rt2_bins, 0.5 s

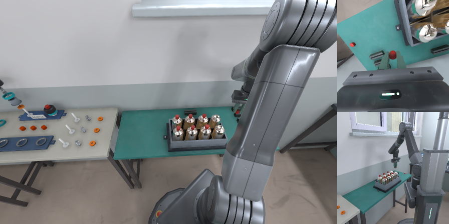R 504 208 162, 0 0 -100, -61 79 0, 19. Base. Camera -117 60 745, 43 50 -75, 76 -65 0

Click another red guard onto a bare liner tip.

0 61 169 137 128 128 128 255 128 128 128
